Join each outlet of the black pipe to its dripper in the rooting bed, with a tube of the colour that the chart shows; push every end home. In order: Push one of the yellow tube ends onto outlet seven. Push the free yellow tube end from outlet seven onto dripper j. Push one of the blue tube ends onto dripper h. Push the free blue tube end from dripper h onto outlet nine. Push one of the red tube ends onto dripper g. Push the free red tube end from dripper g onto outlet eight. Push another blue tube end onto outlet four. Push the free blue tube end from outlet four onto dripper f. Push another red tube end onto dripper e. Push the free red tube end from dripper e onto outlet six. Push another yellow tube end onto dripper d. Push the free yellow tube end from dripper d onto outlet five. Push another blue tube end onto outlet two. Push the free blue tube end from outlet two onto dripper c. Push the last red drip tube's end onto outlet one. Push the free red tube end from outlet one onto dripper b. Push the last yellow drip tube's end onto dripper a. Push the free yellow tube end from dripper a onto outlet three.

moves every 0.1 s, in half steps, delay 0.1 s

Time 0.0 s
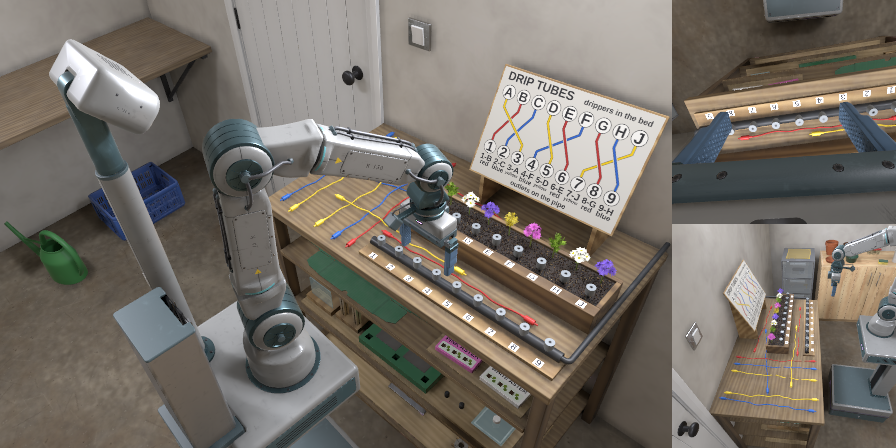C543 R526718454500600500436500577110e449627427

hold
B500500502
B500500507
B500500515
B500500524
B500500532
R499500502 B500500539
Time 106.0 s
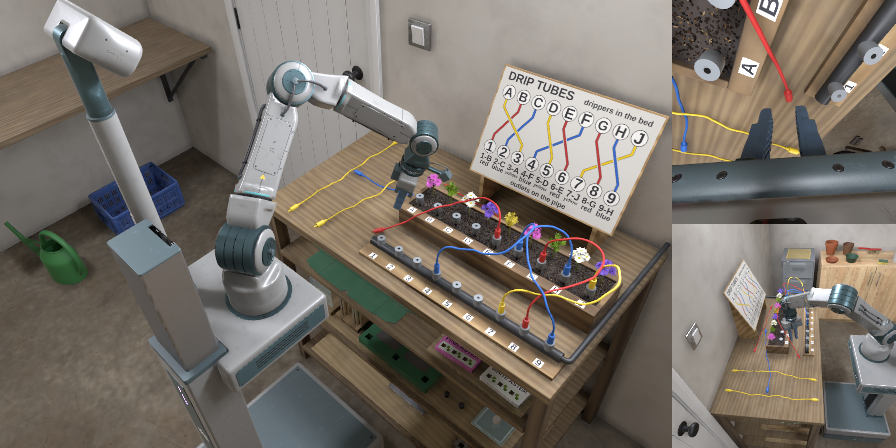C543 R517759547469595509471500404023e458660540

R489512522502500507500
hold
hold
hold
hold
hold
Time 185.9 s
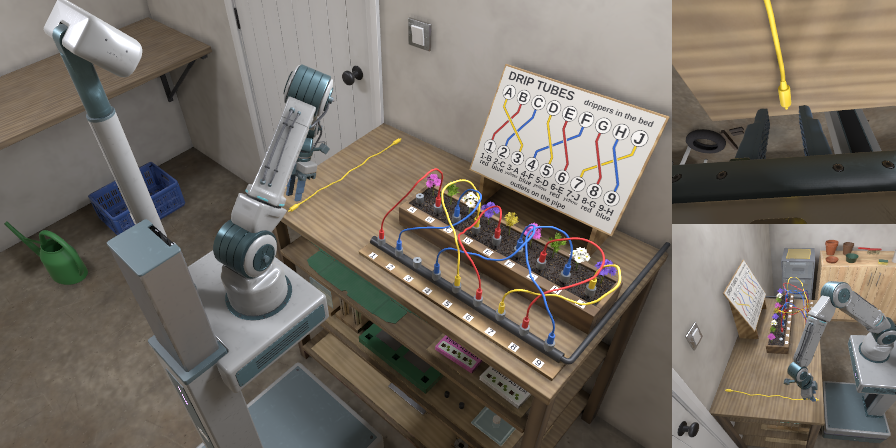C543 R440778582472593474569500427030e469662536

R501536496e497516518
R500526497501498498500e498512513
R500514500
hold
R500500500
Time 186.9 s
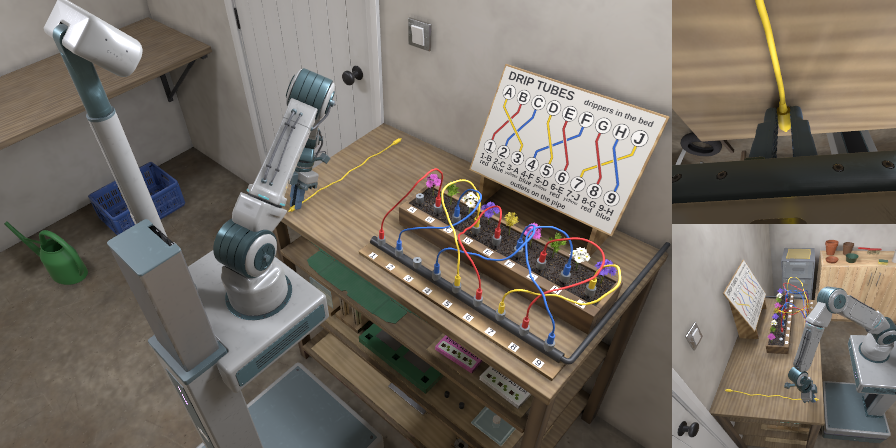C543 R440786582473593474570500428013e469666540

hold
R501484498
R501464496501502496500
R497436483500504480500
R492418467500506463500
R490408453500506446500
R490408443498506436500
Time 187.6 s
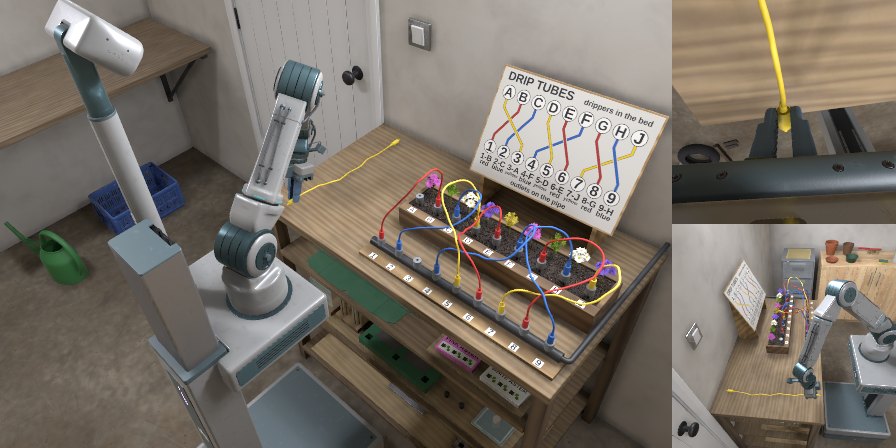C543 R439773577489596475566489426013e454649531

R491408438497504430500
R490404436495500429500
R493396432492496430500
R499392430489494430500
R520392433489492434500
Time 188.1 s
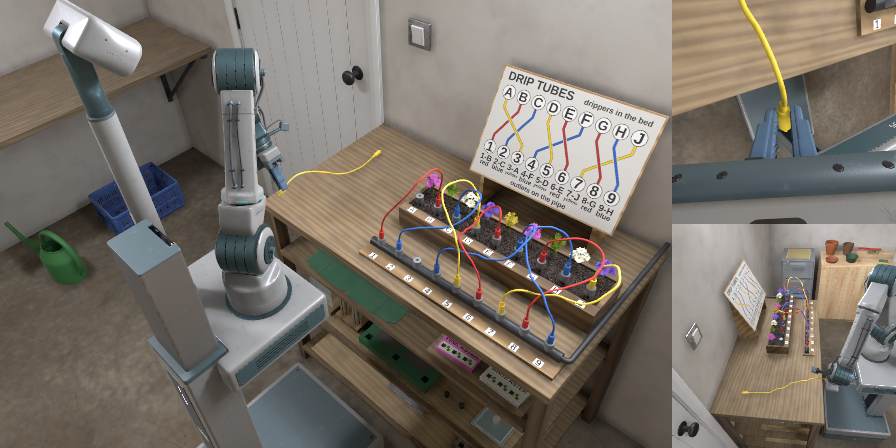C543 R437751563539588473551456426012e433637518

R547396440490490440500
R582418459492492450500
R610446482495492456500
R630476506499496464500
R633496521505498469500
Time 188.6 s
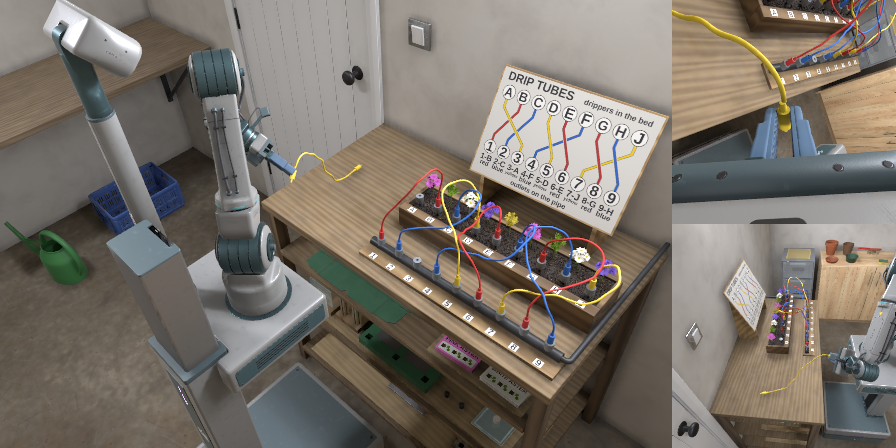C543 R452729551577558473528432432012e427632508

R633510529512500474500
R631518535517502477500
R628526539523508482500
R624536544529512484500
R612554553536514485500
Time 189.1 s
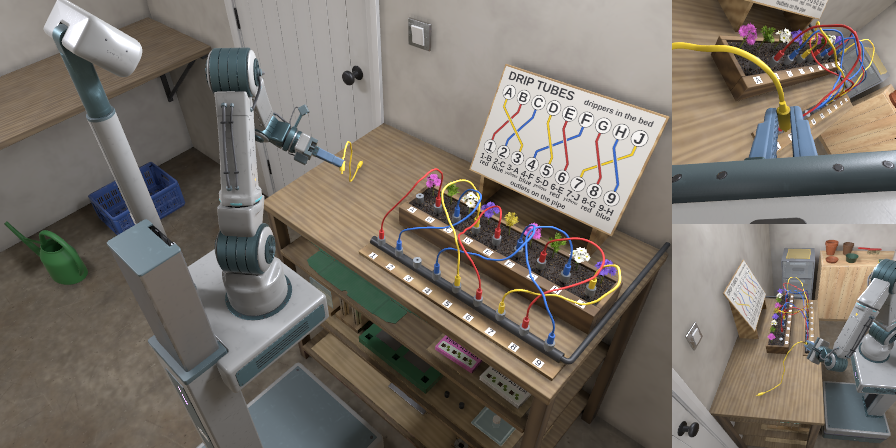C543 R485731558587544476512435424012e435637517

R602568553542516484500
R606562531547520483500
R616546498550524482500
R621526467552526484500
R616516454552524484500
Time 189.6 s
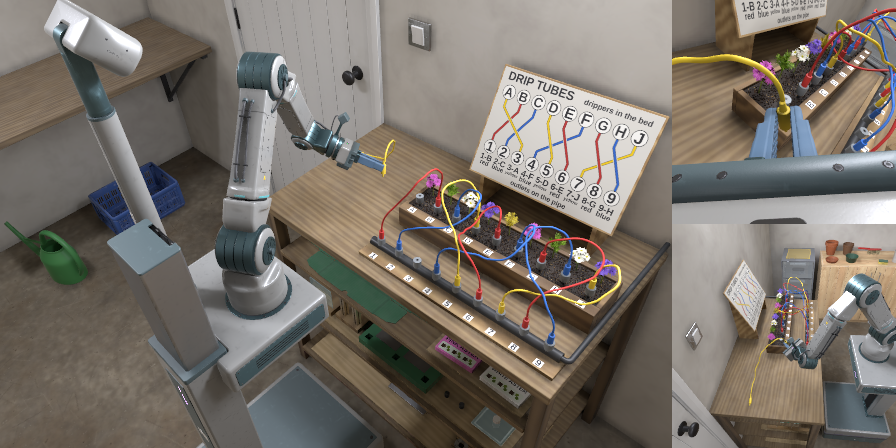C543 R513744567589539476489467406013e446648533

R595518456542520484500
R572526463530516487500
R541530481515508493500
R519526491
R501516498
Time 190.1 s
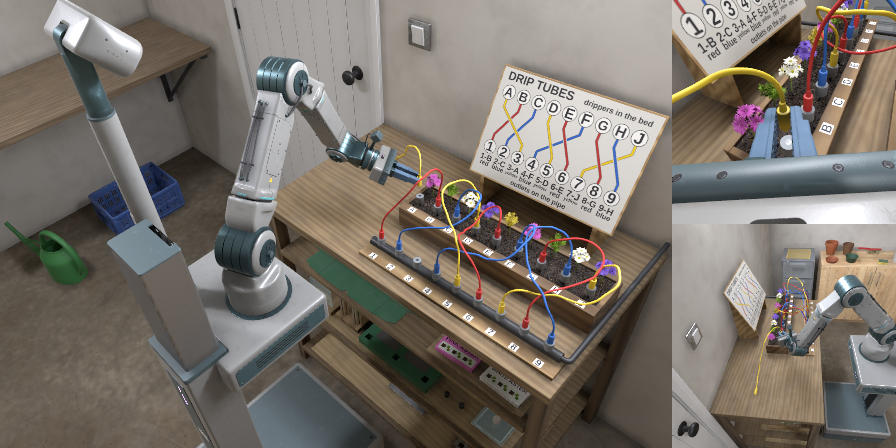C543 R534750558589537474472499404013e456653534

hold
hold
hold
hold
hold
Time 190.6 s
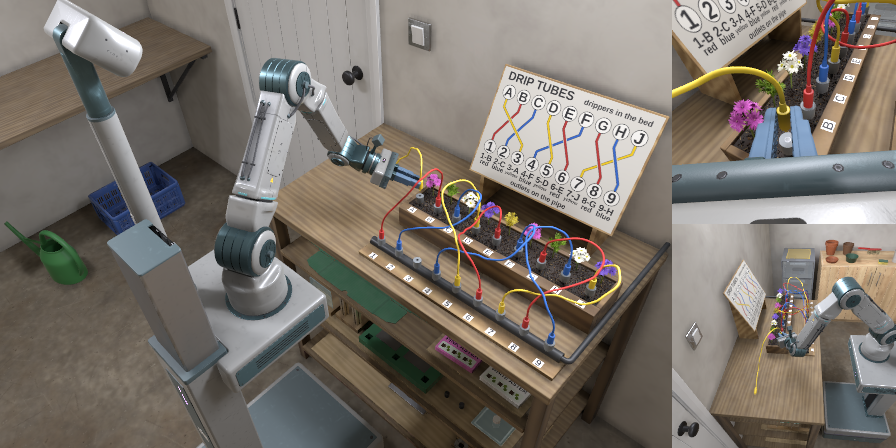C543 R534752557589537474472500404013e457654535

hold
hold
hold
hold
hold
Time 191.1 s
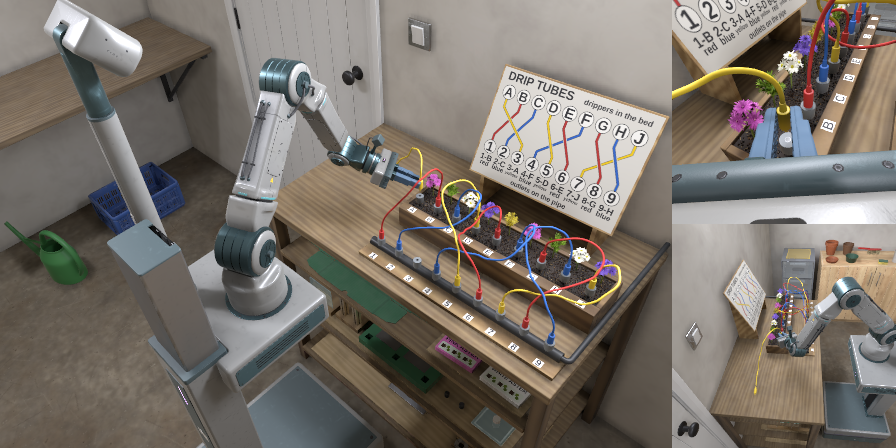C543 R534752557589537474472499404013e457654535

hold
hold
R501510498501500498500
R501520498
R500528500500500497500
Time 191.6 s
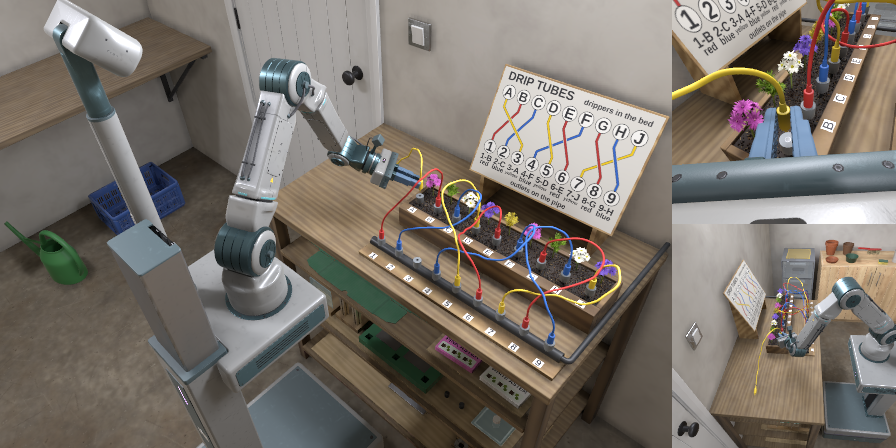C543 R534752557589537474472500404013e457655536

R498526499
R498526499500500500500
R500524500500500503500
R502526501
R502528501501500506500
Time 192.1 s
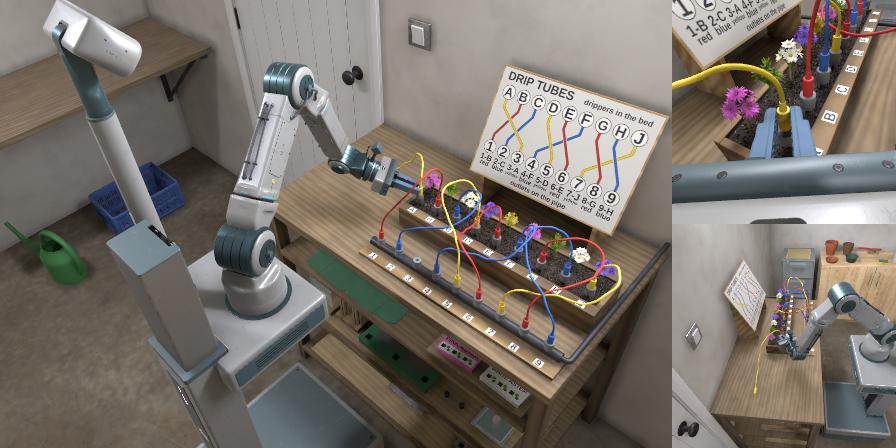C543 R534757557590535474472500404012e458659540

R502522501
hold
hold
hold
hold
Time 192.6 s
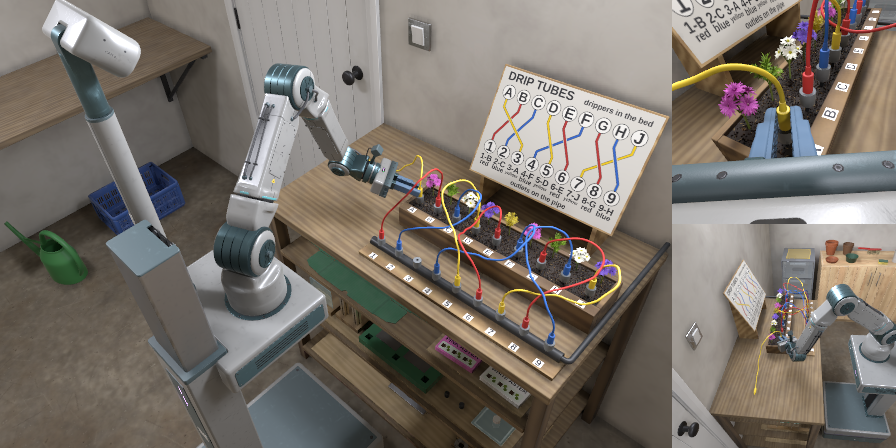C543 R534759557590534474472500404013e458660541

hold
hold
R502506501
R502496501
R502494501
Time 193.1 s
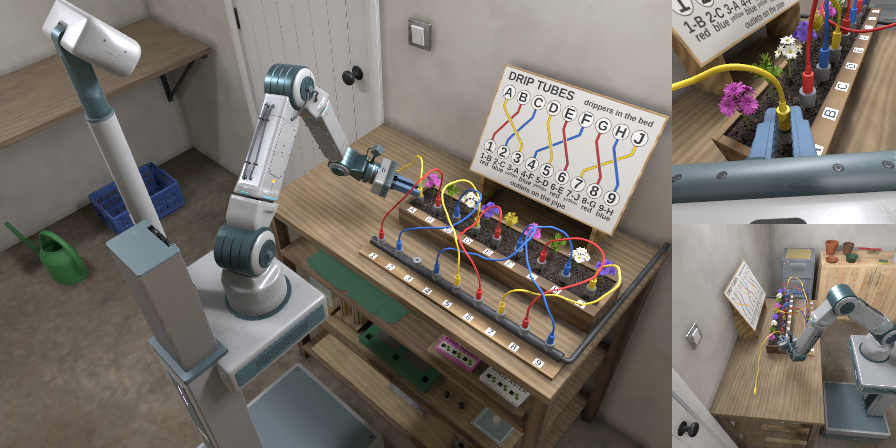C543 R534759557590536474472500404012e458659540

hold
hold
R502494501501500498518
hold
hold
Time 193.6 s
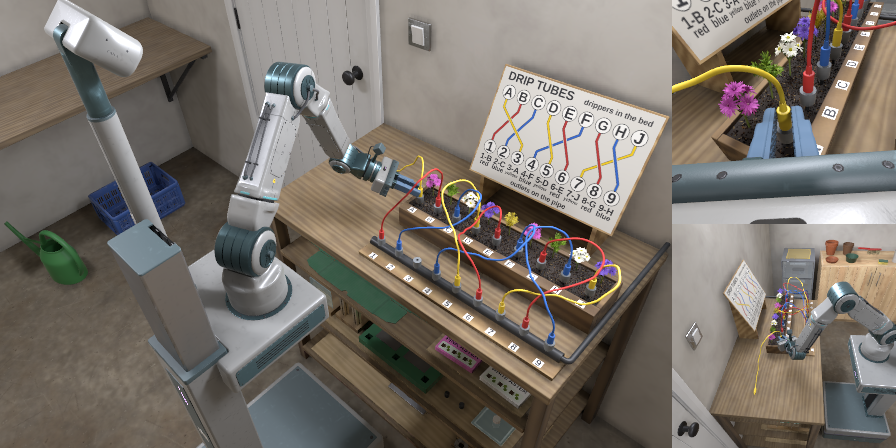C543 R534758557589538474472500404029e458658539

hold
R492496501
R479488505
R453476503502502507500
R424466496506506519500
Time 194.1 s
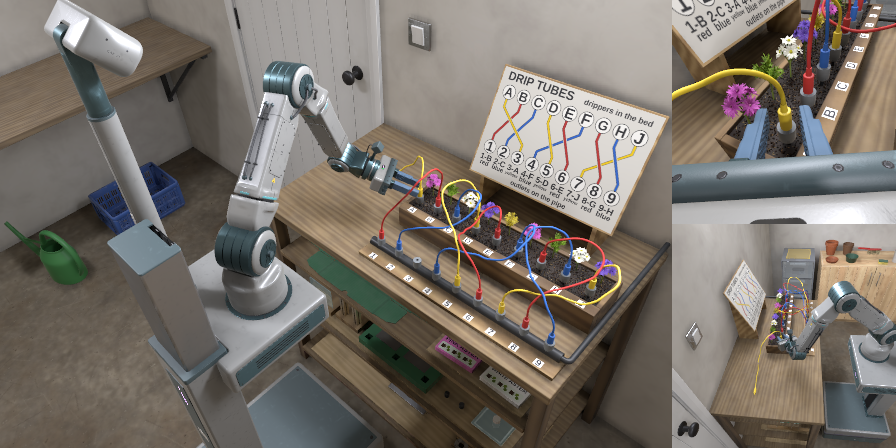C543 R533757558589538474472500404030e457657539

R397460484511510533500
R383458473517514545500
R384466492520516554500
R395476534523516557500
R425494584523516557500
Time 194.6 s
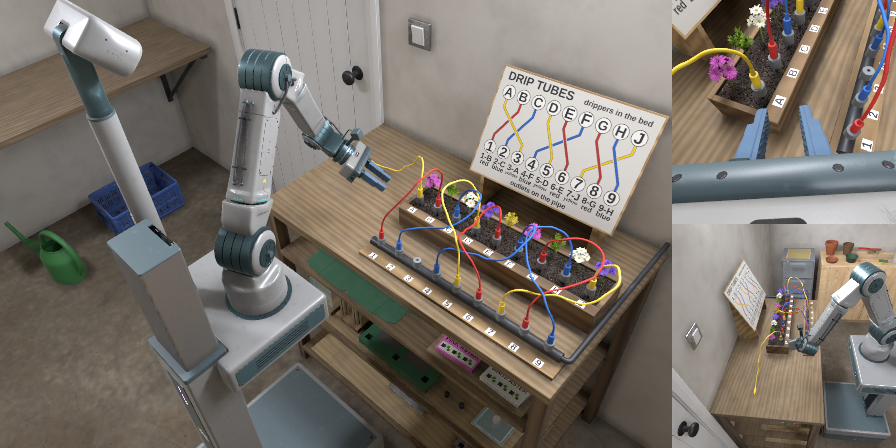C543 R508748555571564473464501407030e448641520

R467510619526516556500
R501520633527518557500
R517526635528518556500
R521526637532516554500
R521526637534516552500
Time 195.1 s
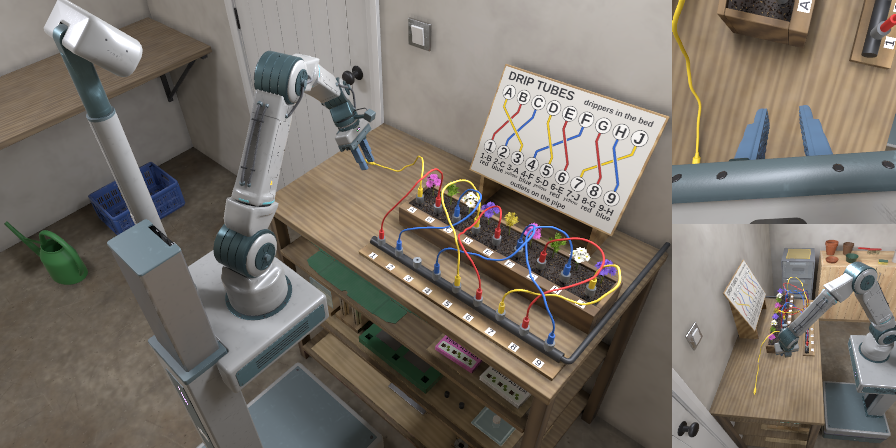C543 R499749582529594483451500413030e459646522

R520528634535516551500
R520536634536516549500
R515550625539516549500
R509566609539516549500
R504576585535514541500
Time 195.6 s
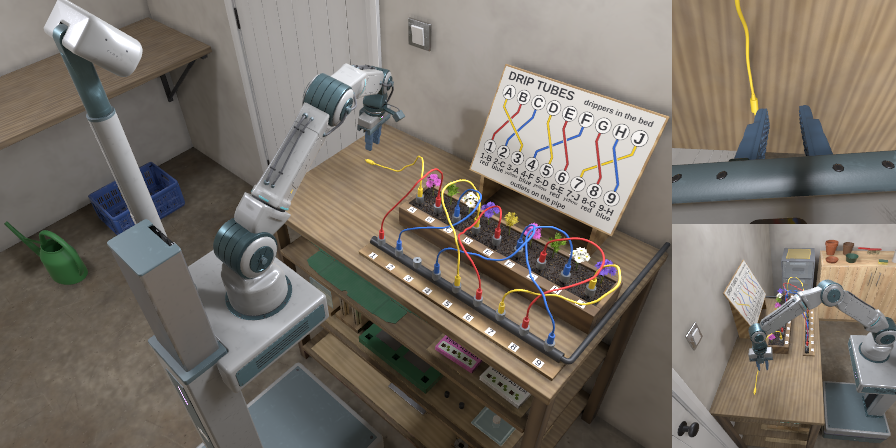C543 R503757616486598511439500420030e481669533

R499578559526512529500
R495566536517508517500
R497546520511504508500
R499526512
hold
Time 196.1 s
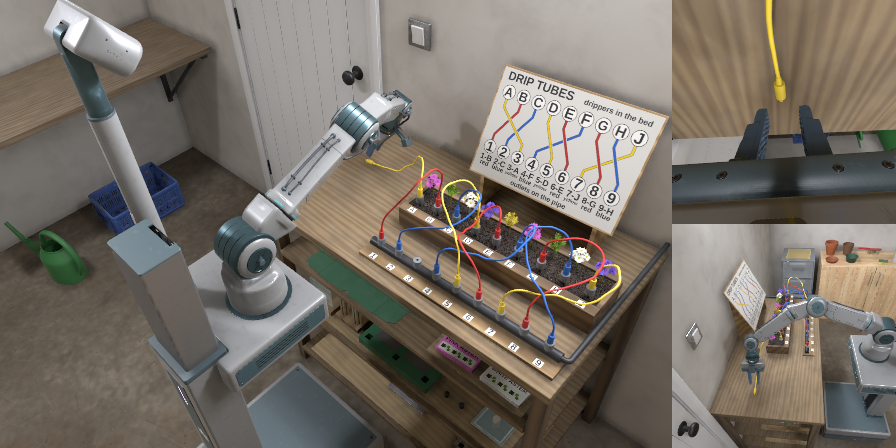C543 R503774630465588531433500426030e493689536

R499504502
hold
hold
hold
R498512503498502499500
R495526506497502498500
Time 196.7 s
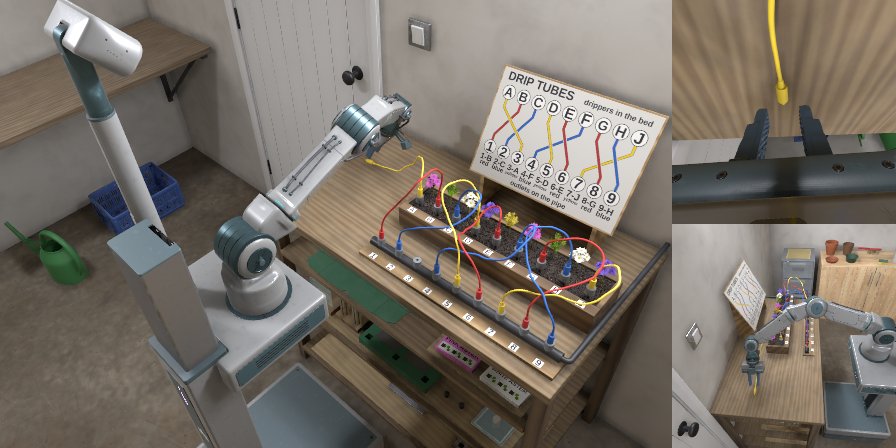C543 R503775630465588532433500426030e493690536

R493538510497500498500
R494542508497500498500
R498536503
R499526502
R502512501
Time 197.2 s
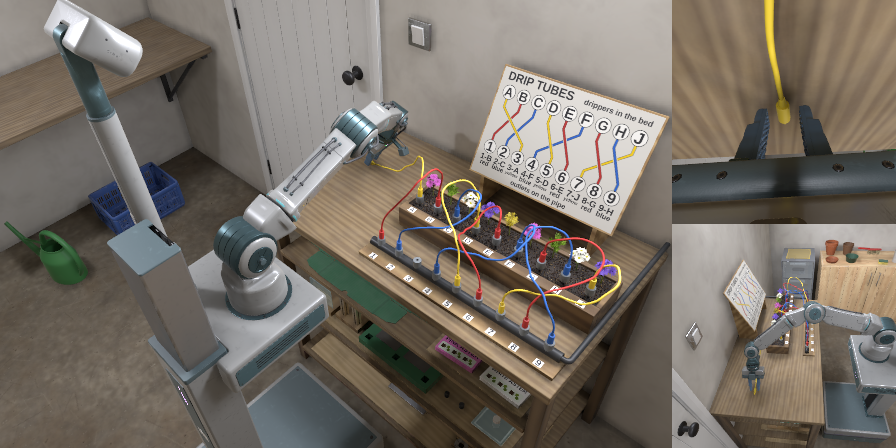C543 R501784632467590530432500426030e492695540

hold
hold
R498500499500500500470
hold
hold
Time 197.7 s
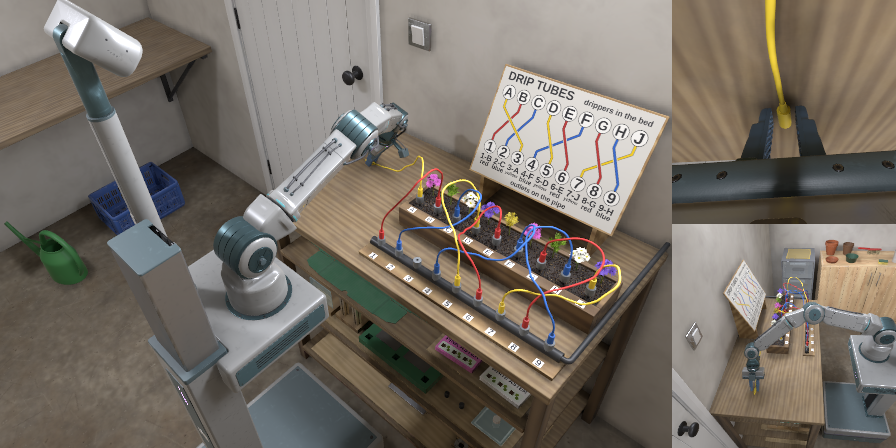C543 R501785632467590530432500426013e492696540

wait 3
R502486494
R503468485498502499500
R504442471493516500500
R502426457484532501500
R502420450476548505500
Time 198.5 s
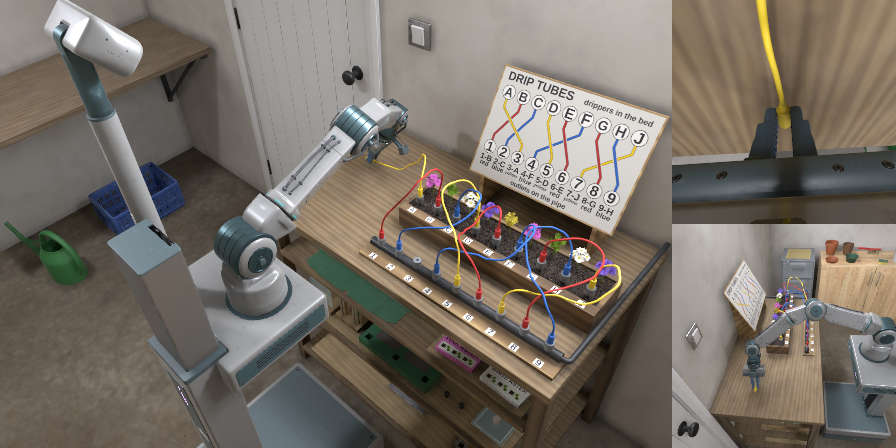C543 R502778628470591529427498431013e491684536

R500424446472556507500
R500428446470560510500
R500428443470562513500
R504428441471562516500
R509428437474562518500
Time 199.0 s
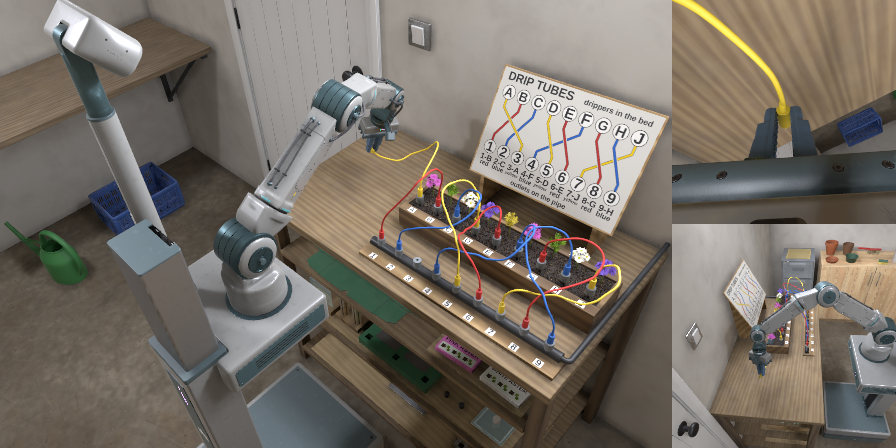C543 R502761616475594522406481472013e483668531

R516430435477562521500
R521432431479562522500
R529436430481562523500
R536440427482562524500
R546446424484562525500
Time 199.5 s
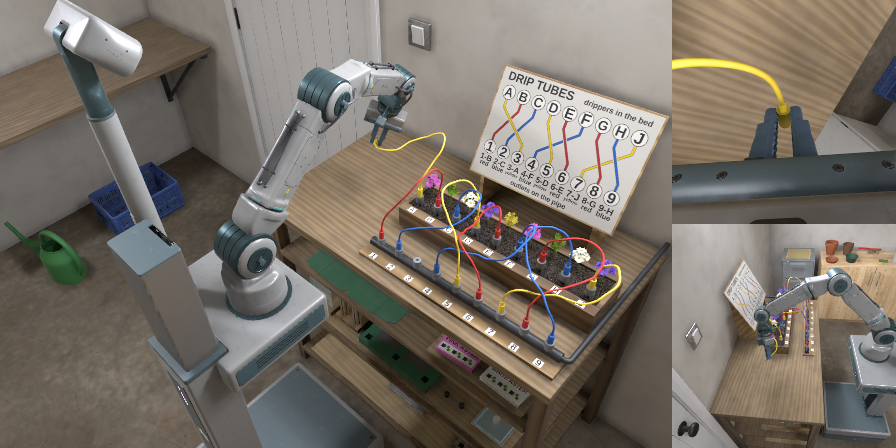C543 R506743599469593518411465530013e478656521

R554450423487562525500
R560456422488562526500
R564458420489562524500
R567460420489564524500
R565460422489564524500
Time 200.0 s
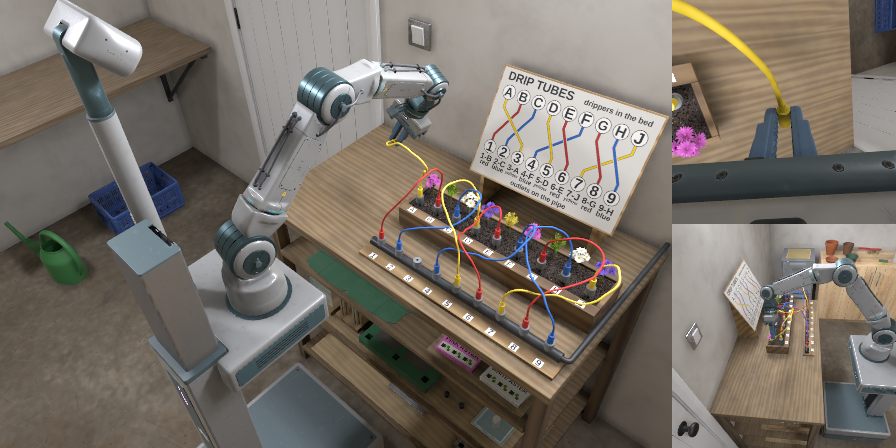C543 R520731580461588527450455574013e480651509

R565462422491564526500
R568462421493562527500
R567460420493562527500
R562462419493562530500
R551466414495562531500
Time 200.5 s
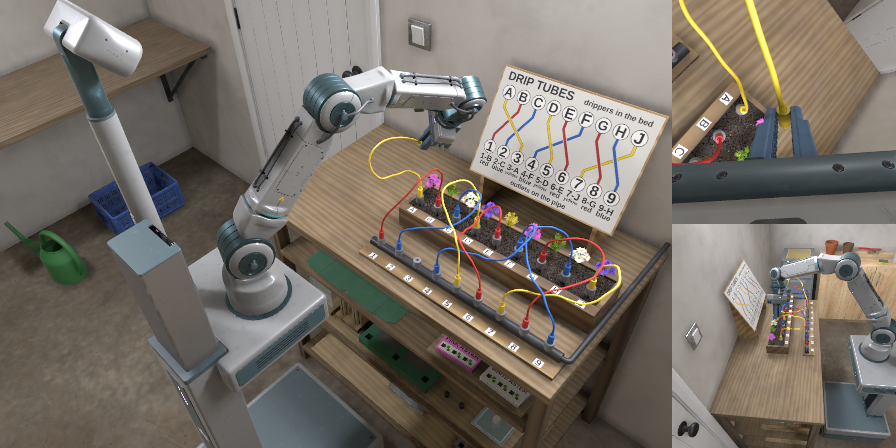C543 R539720557461581544514458590013e484649497

R539472407497560530500
R520478403499560532500
R500486403501560533500
R480494406505560534500
R464502411508558533500
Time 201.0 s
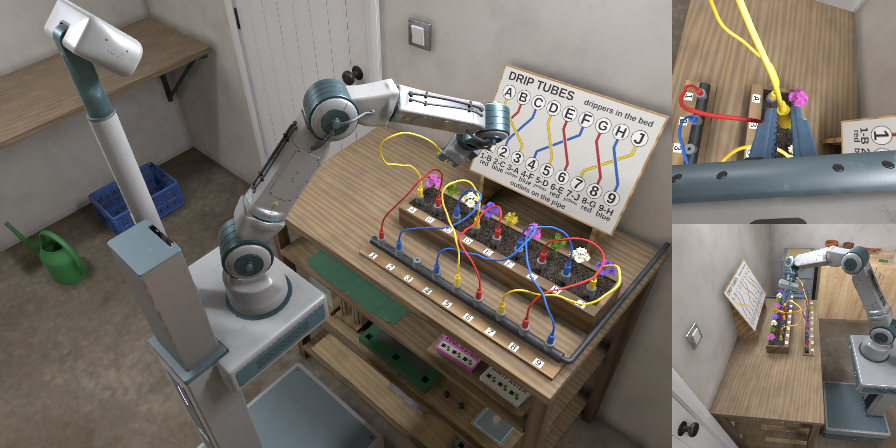C543 R545714536467573560564470571013e482645487

R452508417512558534500
R445512422515558533500
R444514424517558530500
R446518425519556529500
R452544437518548523500
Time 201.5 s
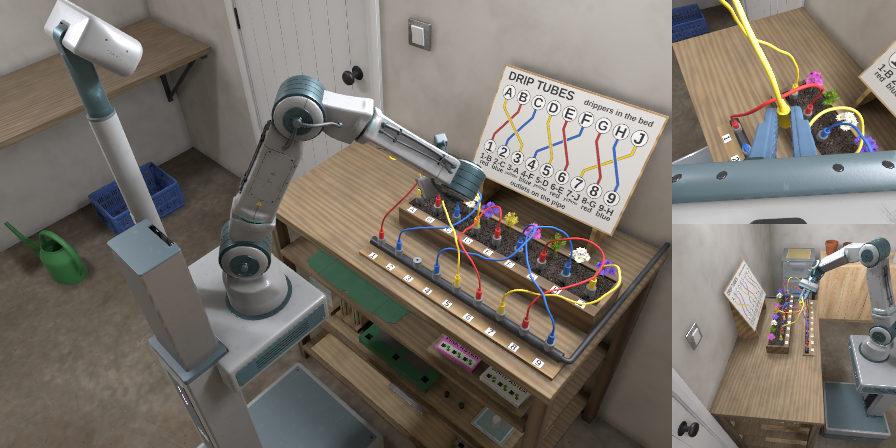C543 R534716515485557581596489525013e468636476

R462576450515536516500
R480606473508520509500
R493624490
R498630499
R500624500
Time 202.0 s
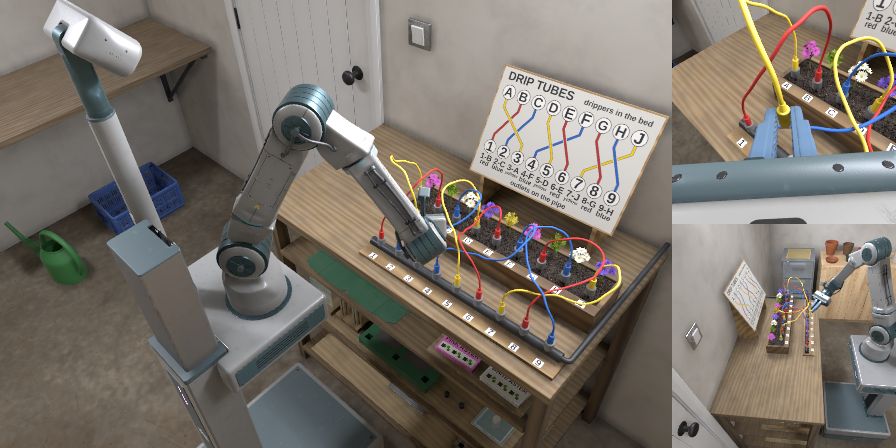C543 R526736504502547588600500498013e474639471

R500604500
R500584500
R498558499
R498536499
R500516500
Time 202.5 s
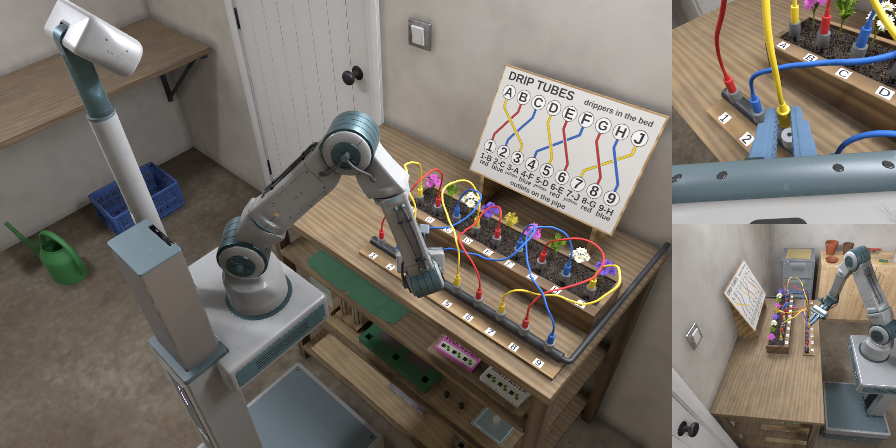C543 R526761504502547588600500498013e493653468

hold
hold
hold
R502508507
R504518511502500501500
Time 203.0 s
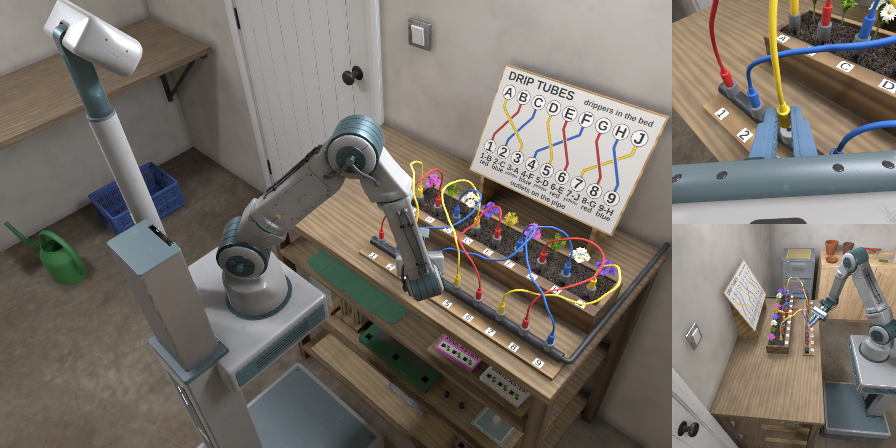C543 R526763504502547588600500498013e494655468

R506526509
R502528504
R502526501498500499500
R500524500
R500524500496500499500
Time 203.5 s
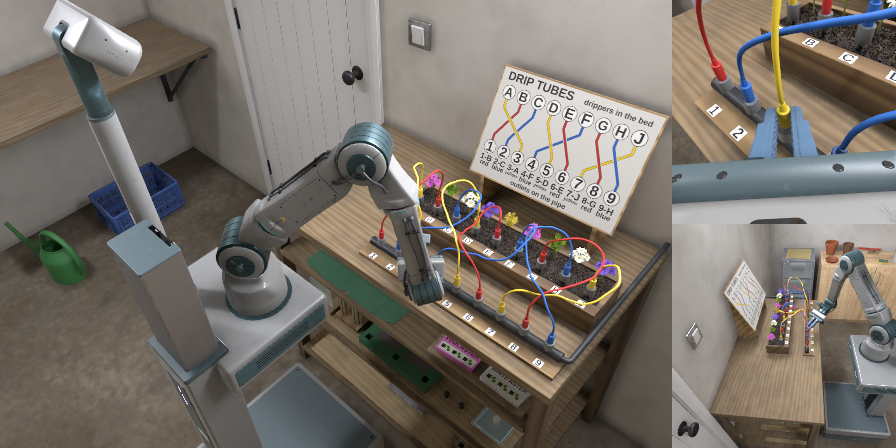C543 R527769506502546589600500498013e498659468

R502526501
R502520501494500501500
hold
hold
hold
R500506500
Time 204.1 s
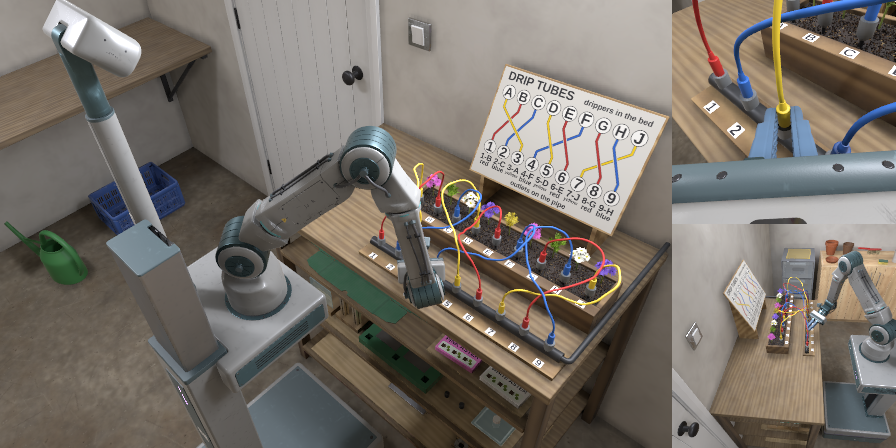C543 R527770506502546589600500498013e500661467

R502496501
R502494501
hold
hold
R500494500503500500517
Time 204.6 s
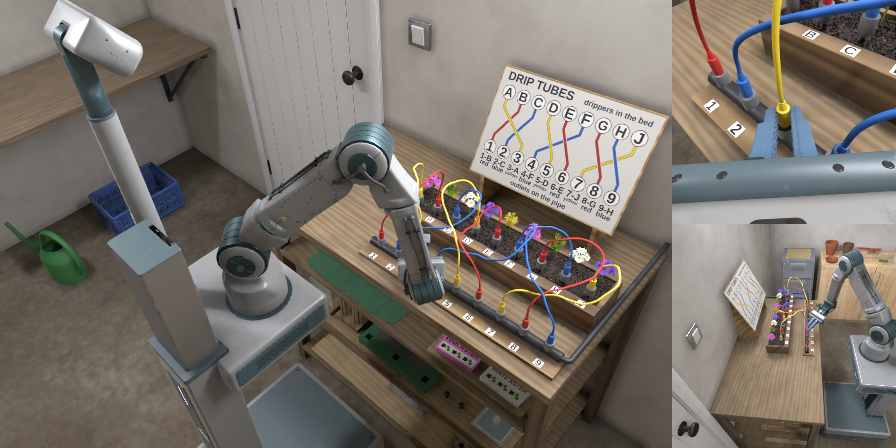C543 R527770506501549587600500498013e498659469

hold
hold
R500502500
R500500497
R499494484
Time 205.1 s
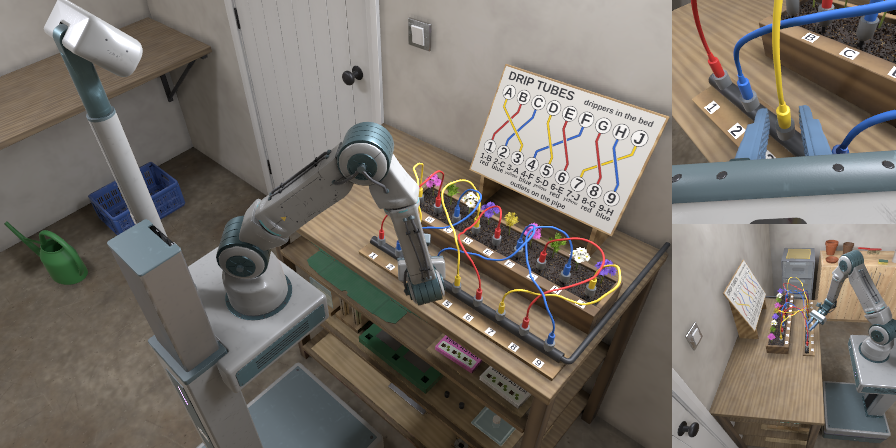C543 R527770506502548588600500498030e498659468

R497486468500502500500
R487468440500510500500
R477448421503520500500
R472432403506532499500
R477426396508538499500
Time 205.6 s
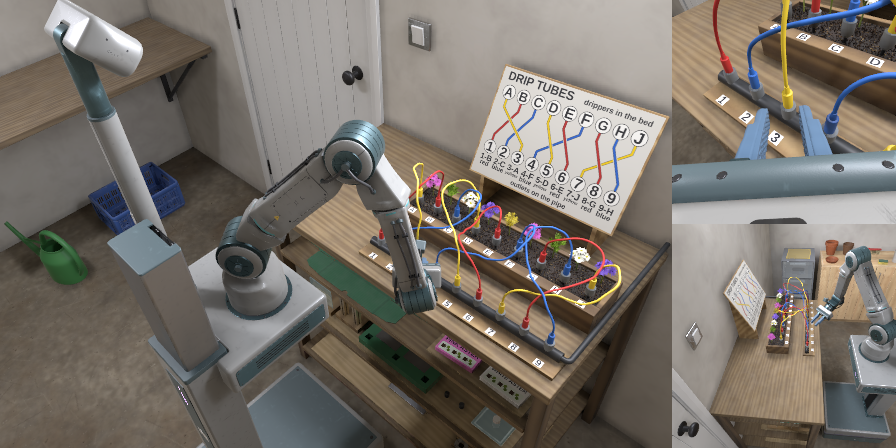C543 R524762493510547588599500488030e493654463

R486422390508540499500
R496422388510542497500
R500424386508542496500
R502426387508542496500
R502426390508540496500
